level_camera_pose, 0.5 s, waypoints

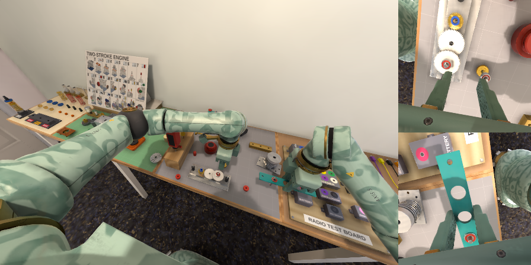R 294 435 194, -1 100 0, -34 0 -94, 27. L 96 468 298, 0 100 1, 34 0 94, 40. Base. Head 20 45. Camera 560, 0 71 71, 100 0 0
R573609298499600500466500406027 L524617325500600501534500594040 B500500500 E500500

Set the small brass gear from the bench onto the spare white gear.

R573609299499600500466500406000 L529620334500600500534500594040
